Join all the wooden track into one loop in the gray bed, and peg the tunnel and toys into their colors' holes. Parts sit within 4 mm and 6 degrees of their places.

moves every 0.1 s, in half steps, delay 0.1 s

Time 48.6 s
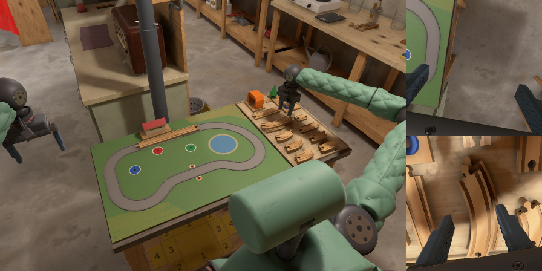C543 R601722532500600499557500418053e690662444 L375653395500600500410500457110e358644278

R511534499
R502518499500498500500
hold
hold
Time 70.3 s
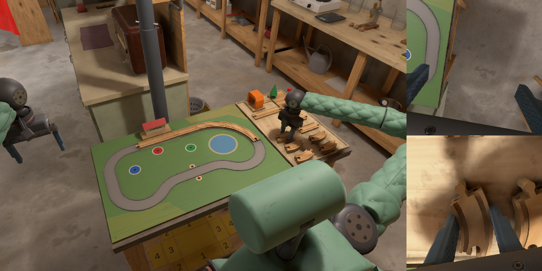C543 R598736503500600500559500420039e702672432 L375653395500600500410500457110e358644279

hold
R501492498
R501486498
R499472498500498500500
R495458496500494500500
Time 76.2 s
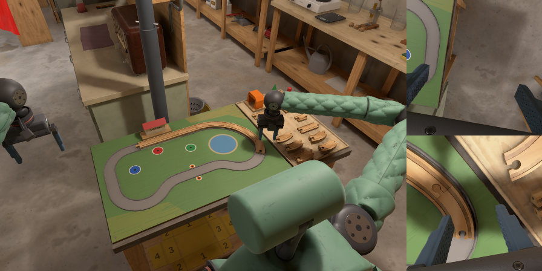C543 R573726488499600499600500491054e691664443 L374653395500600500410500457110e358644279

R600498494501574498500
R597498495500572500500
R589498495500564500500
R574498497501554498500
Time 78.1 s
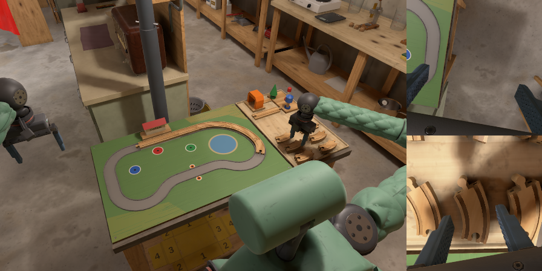C543 R606729486500600500560500420054e712679418 L375653395500600500410500457110e358644279

R501524498
R501530498
R501526498
R501518498
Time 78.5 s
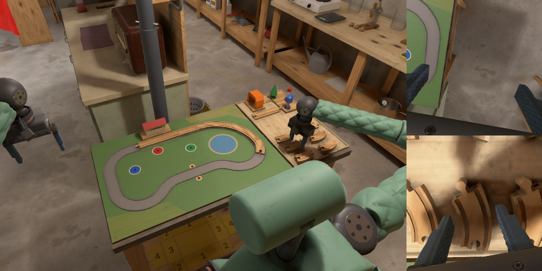C543 R606734486500600500560500420054e712679418 L375653395500600500410500457110e358644279

R500506500500500500471
hold
hold
hold
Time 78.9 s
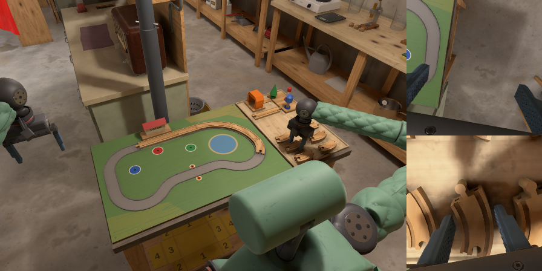C543 R606736486500600500560500420041e712679418 L375653395500600500410500457110e358644279

hold
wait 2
R501492498
R501486498
R499472498
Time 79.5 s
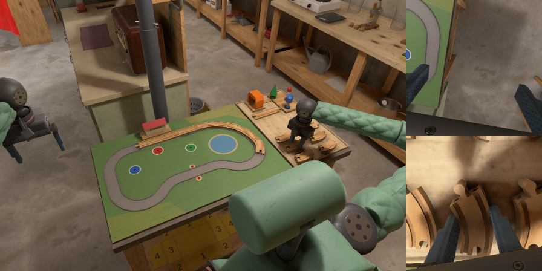C543 R606735486500600500560500420039e712679418 L375653395500600500410500457110e358644279

R493458494
R474450488500496500500e486478521
R454454480500490500500e475470536
R426464470500484500500e461462553
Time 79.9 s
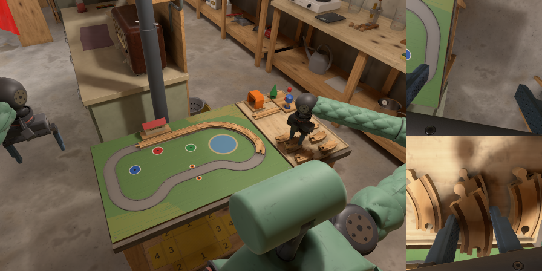C543 R602727485500600500561500421039e711678420 L375653395500600500410500457110e358644279

R402480459500482500500e449452566
R387490452500478500500
R385494452499478502500
R385498452499478502500
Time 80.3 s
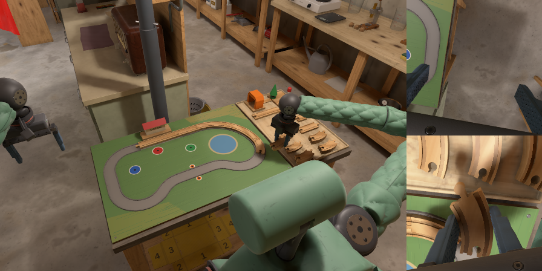C543 R581724477501600500572500431039e702668432 L374653395500600500410500457110e358644279

R395498454499480502500e415452575
R417498463499484502500
R443500475499488502500
R470512487
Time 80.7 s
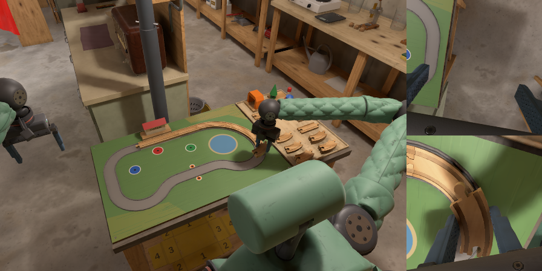C543 R561724468500600500581500441039e686659447 L374653395500600500410500457110e358644279

R491520495
R501528498
R502530499
R502524501
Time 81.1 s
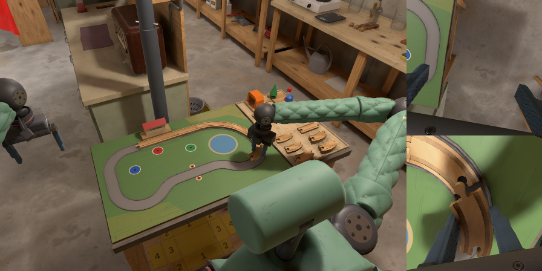C543 R558729467500600500582500442039e683660450 L374653395500600500410500457110e358644279

R502512501
R501504498
hold
R502498499
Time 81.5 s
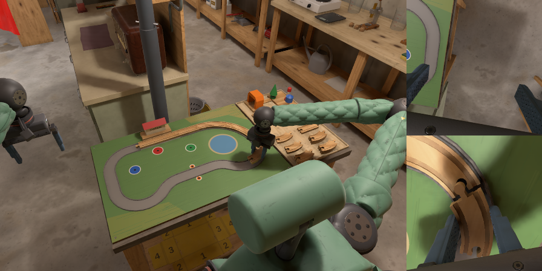C543 R558732467500600500582500442039e682661451 L374653395500600500410500457110e358644278

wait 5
R502498499
hold
hold
R502502499
R502506499501500498500
R502508499e487496509
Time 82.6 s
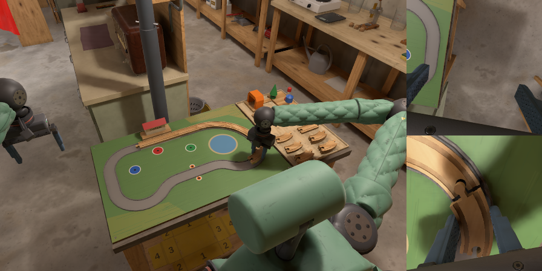C543 R558732467500600500582500442039e682661450 L374653395500600500410500457110e358644279

R500508500e494494507
R502512501
R502514499
R502514499
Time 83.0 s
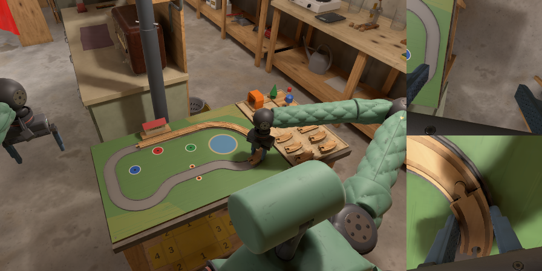C543 R558735468501600500582499442039e682661451 L374653395500600500410500457110e358644279

R502510499
R502504501
hold
hold
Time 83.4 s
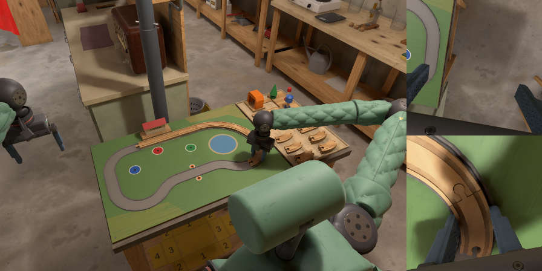C543 R558737468500600500582500442039e682662451 L374653395500600500410500457110e358644279

hold
R502502499
R502504499500500500515
hold
hold
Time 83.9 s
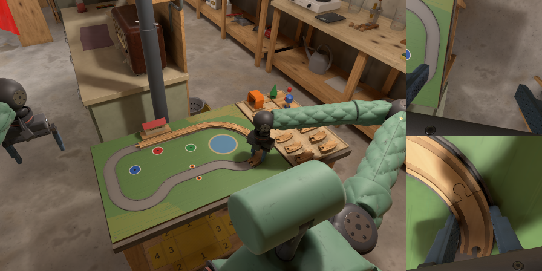C543 R559737467500600500582500442047e682662451 L374653395500600500410500457110e358644279

hold
hold
R499500502
R499494502
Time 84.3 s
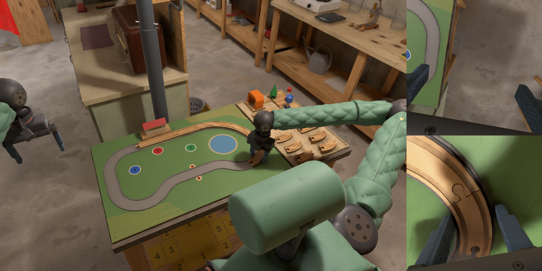C543 R559737467500600500582500442053e682662451 L374653395500600500410500457110e358644279

R502476501
R506458500500502500500
R521450506502504501500
R542454514500508500500
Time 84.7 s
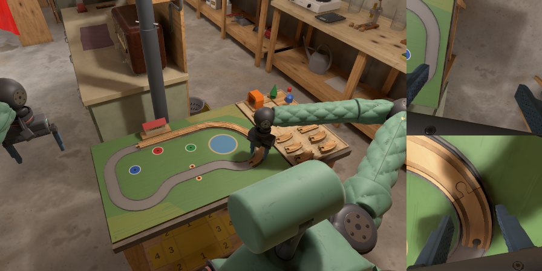C543 R559731468500600500581499442054e683661450 L374653395500600500410500457110e358644279

R572466525500514500500e553510455
R594480536500518500500e565522442
R608492542500520500500e572536434
R616496545500520500500
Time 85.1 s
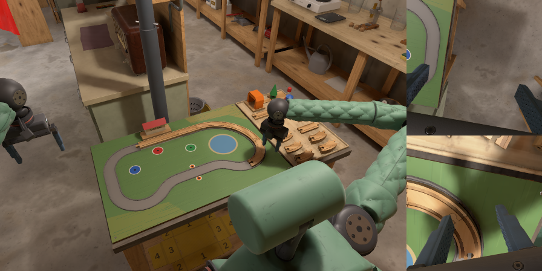C543 R575726474500600500575500433054e694664440 L374653395500600500410500457110e358644279

R614498544500520500500
R608500542500522500500
R590506535500518500500
R570514525501512498500
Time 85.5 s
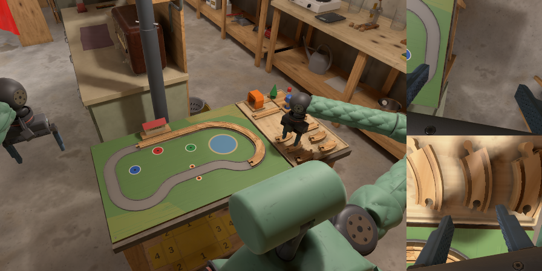C543 R599726483499600499564500423054e708674424 L375653395500600500410500457110e358644279

R540522514502508499500
R517526505
R506518502
R502510501
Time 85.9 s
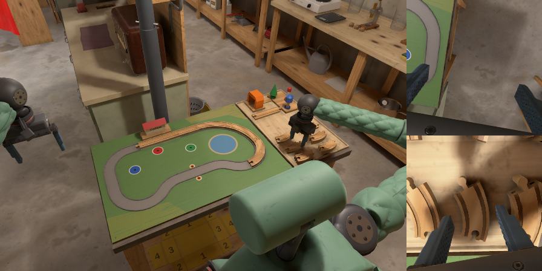C543 R606731486500600500560500420054e713679418 L375653395500600500410500457110e358644279

hold
hold
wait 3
R499496498
hold
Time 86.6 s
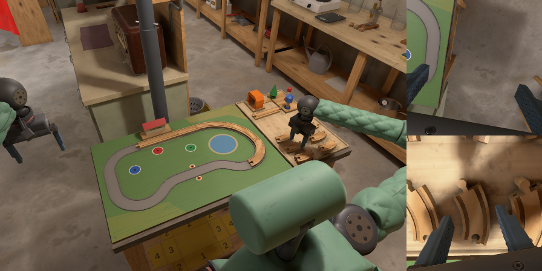C543 R606732486500600500560500420054e713679418 L375653395500600500410500457110e358644279

hold
hold
R499510498
R499524498
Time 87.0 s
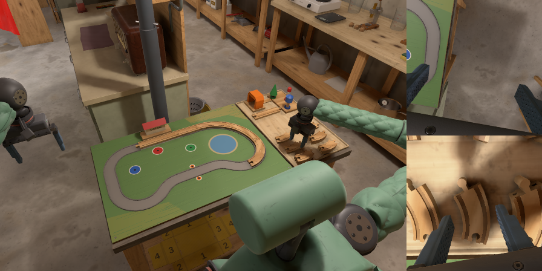C543 R606732486500600500560500420054e713679418 L375653395500600500410500457110e358644279

R501530498
R501526498
R501516498
R501506498500500500471
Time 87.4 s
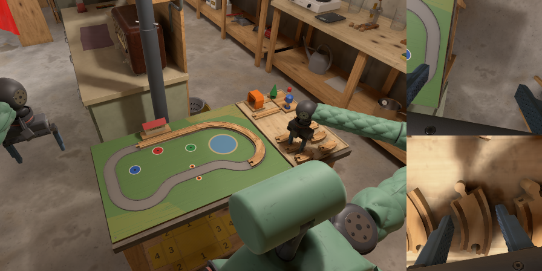C543 R606738486500600500560500420054e712680418 L375653395500600500410500457110e358644279

hold
hold
hold
hold
R501492498
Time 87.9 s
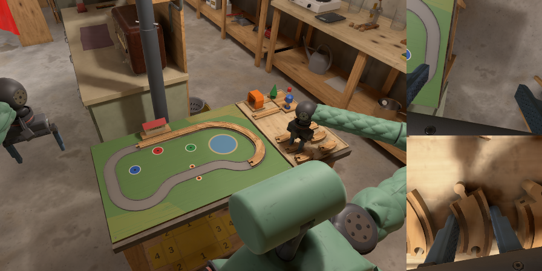C543 R606739486500600500560500420039e712680418 L375653395500600500410500457110e358644279

R501484498
R497468497
R491454495500502500500
R471444485500506500500
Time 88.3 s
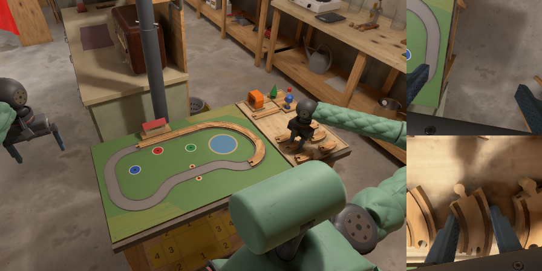C543 R606735486500600500560500420039e712679418 L375653395500600500410500457110e358644279

R447442474500510500500e472466538
R416454459500516500500e458452557
R394468448500522500500
R383484443498524499500
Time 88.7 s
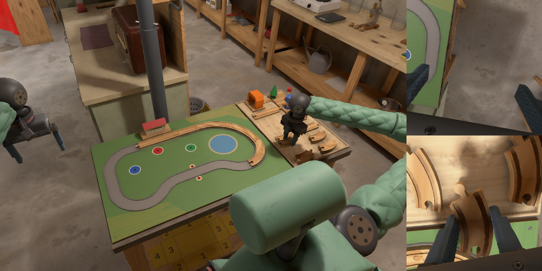C543 R592725480500600500552500414039e708673425 L375653395500600500410500457110e358644279

R378494441498526499500
R376498440499526502500e408442587
R376498440499526502500e397440587
R382496442499524502500e388442582
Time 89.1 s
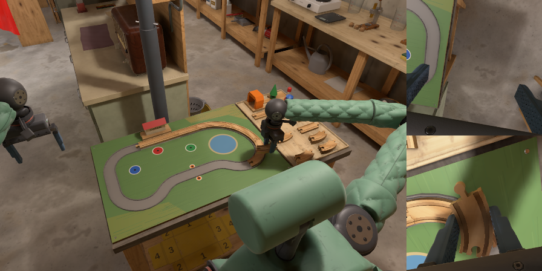C543 R566724468500600500534500406039e692662442 L374653396500600500410500457110e358644279

R389498444499522502500
R407498454499520502500
R434502468499514502500
R464510481499508502500
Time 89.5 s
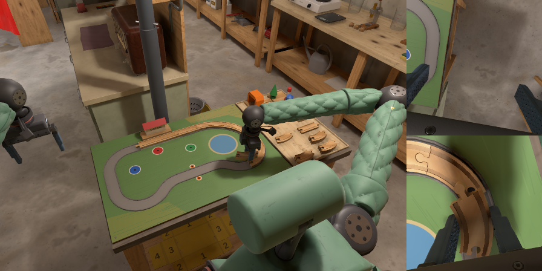C543 R544724458501600500519500402039e671652457 L374653395500600500410500457110e358644279

R488522492
R499530498e486508511
R501532498
R502522501
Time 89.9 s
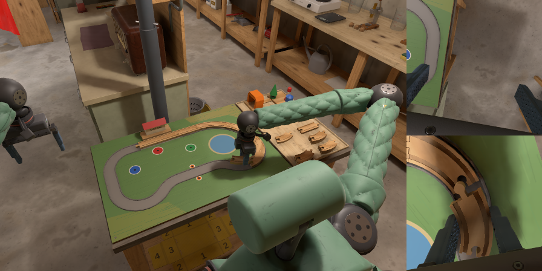C543 R540729456500600499517499402039e665652461 L374653395500600500410500457110e358644279

R502512501
R502506499
hold
hold
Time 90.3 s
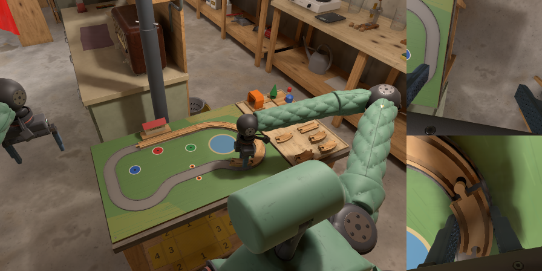C543 R540732456500600500517500402039e664653462 L374653395500600500410500457110e358644278

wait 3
R504498499
hold
R504498499
hold
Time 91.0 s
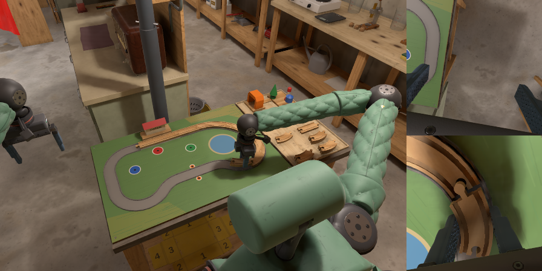C543 R541732456500600500517500402039e664653461 L374653395500600500410500457110e358644279

hold
R502502501502502501500
R502506501
R502508499
R502510499
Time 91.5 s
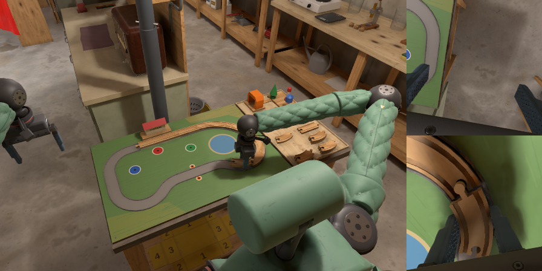C543 R541733456500600500516500401039e665654461 L374653395500600500410500457110e358644279

R502512499
R502512499
R502512501
R502510501
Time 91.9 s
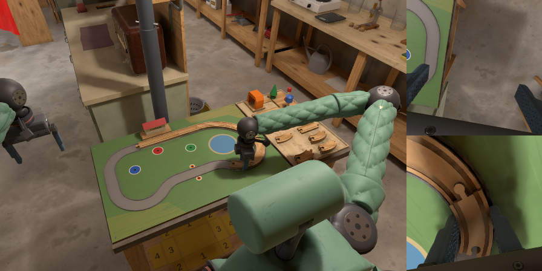C543 R541736456500600500516500401039e664655462 L374653395500600500410500457110e358644279

R502506501
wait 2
R502504499
R502506499500500500515
hold
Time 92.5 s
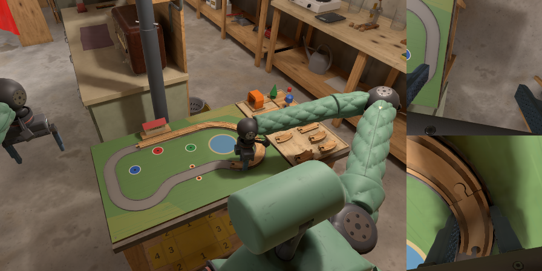C543 R541737456500600500516500401039e664656462 L374653395500600500410500457110e358644279

hold
R501506496500500500500
hold
R502502494
R504496495
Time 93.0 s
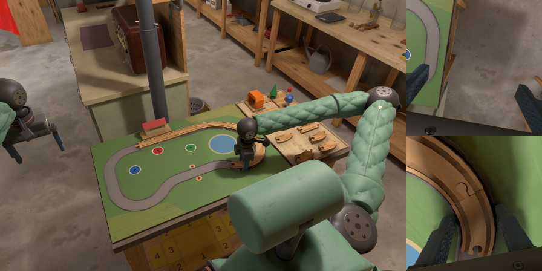C543 R541737457500600500516500401053e664656462 L374653395500600500410500457110e358644279

R505478497e499488498
R507458504e504480493
R520446516500498500500
R537444530500494500500
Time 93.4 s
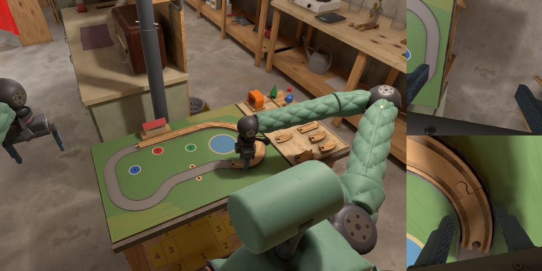C543 R541733457500600500516500401054e665653461 L374653395500600500410500457110e358644278

R563456550500492500500 L504496499
R582472568500490500500e571522456
R596484578500488500500e577530450
R597492581500486500500e569532451
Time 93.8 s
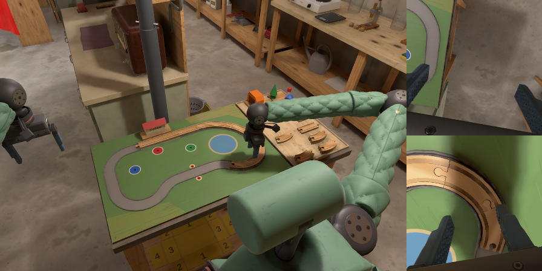C543 R553724467500600500522500402054e678655453 L374653395500600500410500457110e358644279

R597500581500486500500e559534455
R597500583500488500500e554534458
R597500581502488499500e545528461
R594504578502488499500e537526467
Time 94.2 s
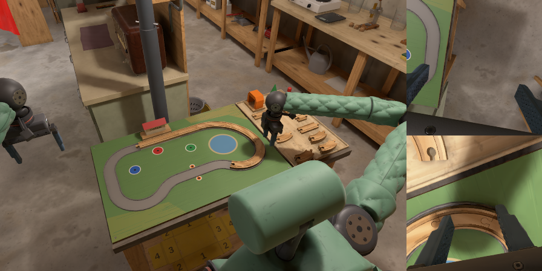C543 R573723484499600499531499405054e693663441 L374653395500600500410500457110e358644278

R578512562501490498500e523524480
R563524550501492498500e514518487
R537532532e505514497
R516530515502498501500e497504503
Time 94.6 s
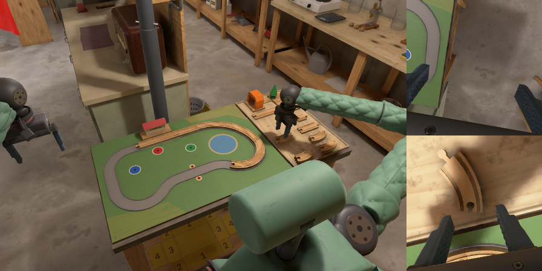C543 R591727498500600499539499408054e700669434 L375653395500600500410500457110e358644279

R505520504
R501508498
hold
hold
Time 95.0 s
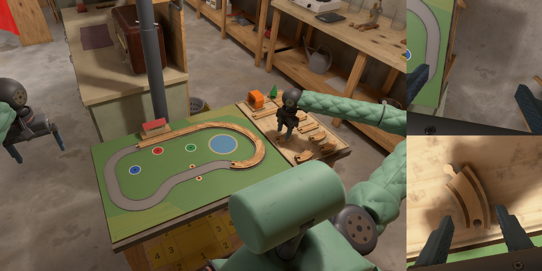C543 R593732500500600500540500408054e701670434 L375653395500600500410500457110e358644279

R501498498
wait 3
R499496498
hold
hold
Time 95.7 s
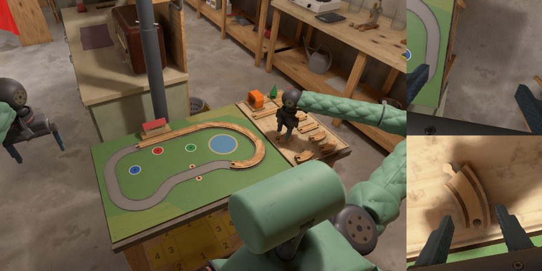C543 R593732500500600500539500408054e701670434 L375653395500600500410500457110e358644279

hold
R501510498 L508498500501500498500
R501522498 L521498506504502495500
R501530498 L549498519508504488500
R501528498 L579496529511504478500
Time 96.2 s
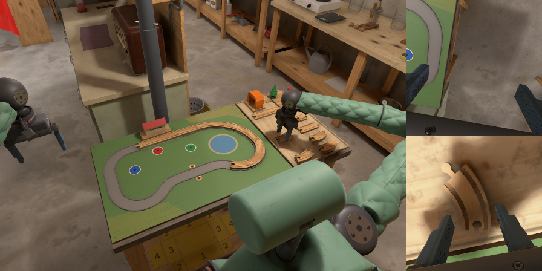C543 R593734500500600500539500408054e700670434 L376653396502600501410502457110e358644279

R501518498500498500500 L611496541515506471500e500488529
R501506498500498500471 L630496549518508466500e501486532
L637492551521508463500e501488534
L640492554522506461460e499494539
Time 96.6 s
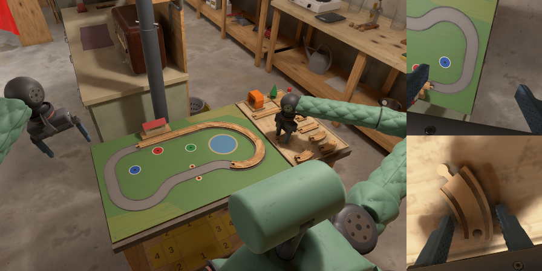C543 R593739500500600500540500408054e700671434 L397653404521597510410523463110e358642283

L637492553522506461460e498496543
L637494553521508463460e497500547
L637492553523508463463e498498549
L639492553524506461500e499502554
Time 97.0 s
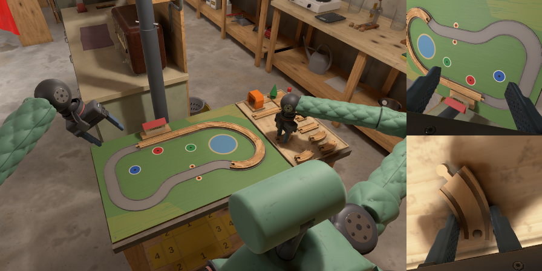C543 R593739500500600500540500408039e700671434 L427652416547586522419551473071e358641291

L635494550524506461500e498506558
R501496498 L635504550526506462500e497512566
R501490498 L637520553525506464500e495520574
R499482498 L635534552525504464500e496532584
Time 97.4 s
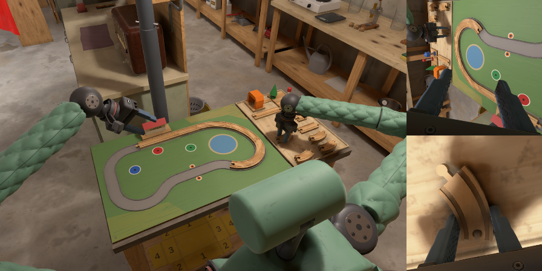C543 R593739500500600500540500408039e700671434 L456652427569565532435575487056e358641302

R497460497499502502500 L635546552526504462500e498544598
R491440495499506504500 L630548549528502462500e502552605
R479430487495514511500 L622546544527502466500
R465428477489522517500 L617544543524502468500
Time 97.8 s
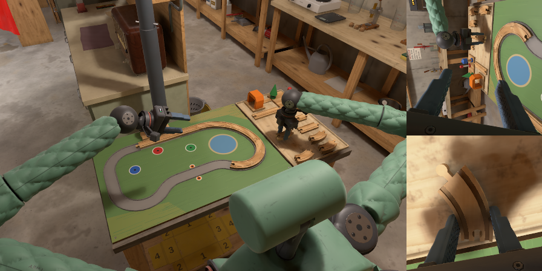C543 R592732500498600499538500408039e701670434 L485661439583539539456590504056e358648321

R450432471482530526500 L607542540522502469500
R437432465476538532500 L599542538521500471500e524604618
R428430460471542535500e497490503 L587542532519500477500
R420422453463548539500e492488506 L570548523516500482500
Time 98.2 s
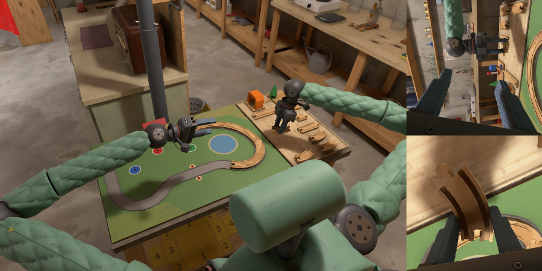C543 R582718495480597490518493402039e701669434 L508671448590513542477596519056e361665345

R412416451455550541500e494492507 L547552516510498486500e524628561
R407410448446550540500e491496508 L525550507505498491500e518610532
R406412450443548539500e491498510 L508540500e511576514
R410422451439544536500e490502512 L501524498502500499500e507546506
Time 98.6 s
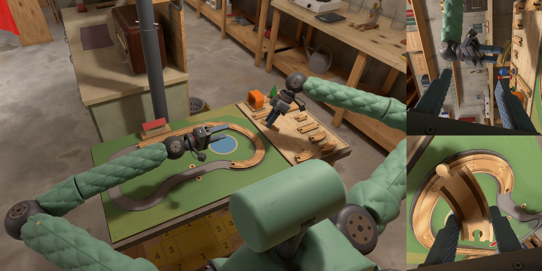C543 R564701485448581475489464407039e700667433 L520682452590501543487596526056e366687358

R414440452435538535500e487506515 L501510498e505526506
R412460451430532533500e484508520 L501504498
R421476458435526529500
R446488472455518520500
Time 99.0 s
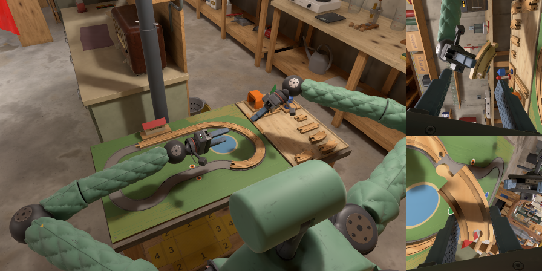C543 R546688475422550462481424439039e699668435 L520685452590500543487595527056e366691358

R472494483474510511500
R484496489483504508500
R484494489486502506500
R483496489486502506500e487520517
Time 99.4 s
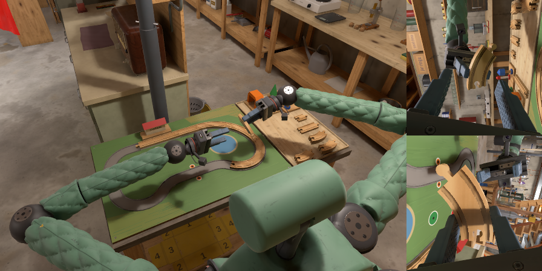C543 R538687472414532459485409461038e698670437 L520685452590500543487595527056e366691358

R483494489486504504500e489534516
R484496489486504504500e492542514
R485494487486502506500e489546516
R484494489486502506500e489544516
